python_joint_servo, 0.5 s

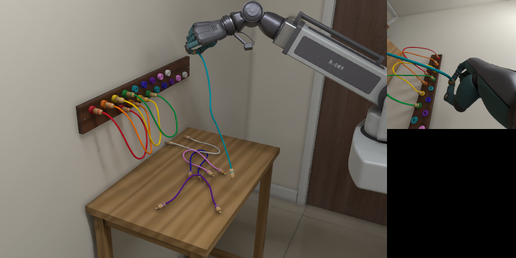R joints -4 114 20 29 -55 -80, 678 119 466, 72 -12 -68, 35 91 21, 0, tips 18 36 104, 20 60 104, 7 33 70, -8 28 64, -17 31 56. Torso joints 703. Base. Camera 149 1295 784, 36 -83 -42, -91 -40 1
arm.servo_j([-0.074, 1.994, 0.020, 0.507, -0.956, -1.388])
arm.gripper.move(0.000)
arm.move_thumb(0.018, 0.036, 0.104)
arm.move_index(0.020, 0.060, 0.104)
arm.move_middle(0.007, 0.033, 0.070)
arm.move_ring(-0.008, 0.028, 0.064)
arm.move_little(-0.017, 0.031, 0.056)
torso.move(0.703)
base.move(0.000, 0.000, 0.000)

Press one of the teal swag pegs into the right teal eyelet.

arm.servo_j([0.061, 1.757, 0.082, 0.975, -1.068, -1.917])
arm.move_thumb(0.021, 0.052, 0.094)
arm.move_index(0.022, 0.045, 0.094)
arm.move_middle(0.007, 0.033, 0.071)
arm.move_ring(-0.008, 0.028, 0.063)
arm.move_little(-0.016, 0.031, 0.057)
